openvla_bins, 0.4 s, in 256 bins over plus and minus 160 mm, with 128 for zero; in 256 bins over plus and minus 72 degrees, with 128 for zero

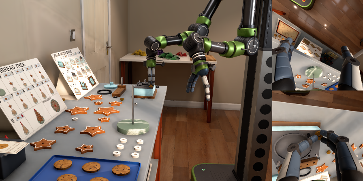R 89 -46 1650, -1 100 -5, 1 -5 -100, 6, tips 0 -8 142, 12 15 148, -12 15 148. L 285 13 1249, -1 97 25, 35 24 -91, 126, tips 0 75 145, 12 -74 147, -12 -74 147. Base. Camera 1302, 1 -97 -25

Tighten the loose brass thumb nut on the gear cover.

131 128 126 127 194 145 0 128 128 128 128 128 128 128 128 128 128 128 128 128 128 128 255 128 128 128 128 128 128 128 128 128 128 128 128
